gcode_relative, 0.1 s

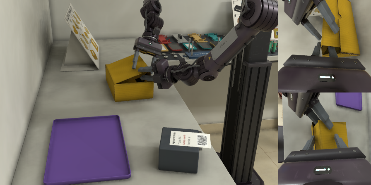R 390 39 109, 31 51 -80, 93 2 37, 67. L 398 81 105, 69 -69 -20, -28 -1 -96, 26. Base. Camera 624 1318 594, -15 -90 -42, -99 17 0

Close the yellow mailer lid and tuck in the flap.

T1 G91 G1 X0.0 Y0.0 Z0.0 A0.0 B0.0 C0.0 S66.4
T2 G91 G1 X-0.3 Y8.5 Z0.1 A0.0 B0.0 C0.0 S25.8
